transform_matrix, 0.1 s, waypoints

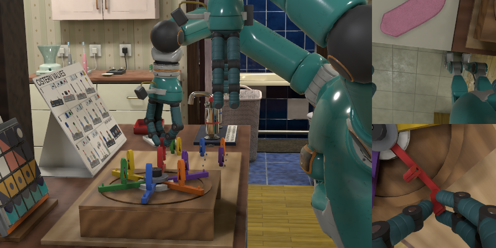R 481 -97 153, 5 -3 -100, 75 -66 6, 1, tips 0 -9 145, 12 10 147, -12 8 146. L 344 296 324, 0 0 -100, 0 -100 0, 126, tips 0 75 145, 12 -74 147, -12 -74 147. Base. Camera 353 1223 466, 6 -98 -20, -100 -6 -2
right matrix: 0.661 0.748 0.053 0.481 0.750 -0.660 -0.033 -0.097 0.010 0.061 -0.998 0.153; gripper: 0.001; thumb: 0.000 -0.009 0.145; index: 0.012 0.010 0.147; middle: -0.012 0.008 0.146
left matrix: 1.000 0.002 0.001 0.344 0.002 -1.000 -0.001 0.296 0.001 0.001 -1.000 0.324; gripper: 0.126; thumb: 0.000 0.075 0.145; index: 0.012 -0.074 0.147; middle: -0.012 -0.074 0.147
base: 0.000 0.000 0.000

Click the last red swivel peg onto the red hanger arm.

right matrix: 0.659 0.751 0.053 0.482 0.752 -0.658 -0.032 -0.097 0.011 0.061 -0.998 0.151; gripper: 0.000; thumb: 0.000 0.004 0.138; index: 0.012 -0.002 0.141; middle: -0.012 0.001 0.142
left matrix: 1.000 0.001 0.000 0.345 0.001 -1.000 -0.001 0.296 0.000 0.001 -1.000 0.324
